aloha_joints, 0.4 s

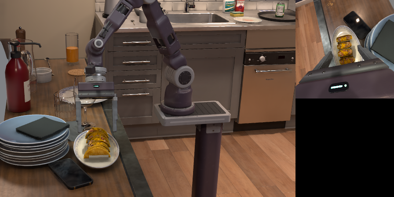R joints -13 23 17 110 31 36 99, 437 237 1032, 3 48 -88, 100 -7 0, 96. Camera 601 1633 1656, -21 -91 -35, -98 21 3
[-0.230, 0.399, 0.302, 1.925, 0.540, 0.624, 1.726, 0.87]

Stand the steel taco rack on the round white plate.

[-0.254, 0.487, 0.325, 1.944, 0.579, 0.505, 1.682, 0.87]
